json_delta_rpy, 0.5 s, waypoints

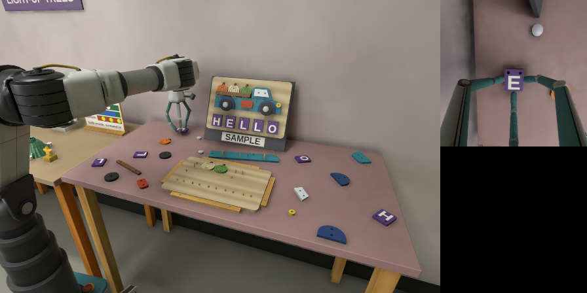R 715 -230 23, 0 0 -100, -85 53 0, 43, tips 0 -29 199, 25 17 199, -20 12 198. Base. Camera -399 -701 546, 86 20 -47, 22 -97 -1

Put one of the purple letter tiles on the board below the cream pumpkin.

{"arm": {"position": {"x": -102.7, "y": -44.1, "z": 50.0}, "rotation": {"roll": 0.3, "pitch": 0.1, "yaw": 21.1}, "grip": 0.16, "thumb": {"thumb_x": 0.0, "thumb_y": 4.4, "thumb_z": -0.9}, "index": {"index_x": -3.6, "index_y": -6.2, "index_z": -1.1}, "middle": {"middle_x": 0.2, "middle_y": 0.0, "middle_z": 0.1}}, "base": {"forward": 0.6, "left": 0.4, "turn_left": 0.0}}
